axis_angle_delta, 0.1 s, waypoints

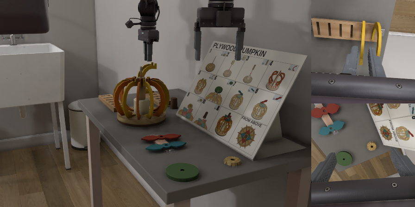R 515 -317 1022, -1 0 -100, 93 -38 -1, 95. L 587 278 931, 0 0 -100, 1 100 0, 17. Base. Camera -16 -1044 1146, 42 87 -28, 90 -44 0

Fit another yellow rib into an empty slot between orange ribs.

right position: -0.1 0.0 0.0
left position: 0.0 0.0 -0.4; rotation: 0.34 -0.84 -0.41 0.5
base: 0.0 0.0 0.0
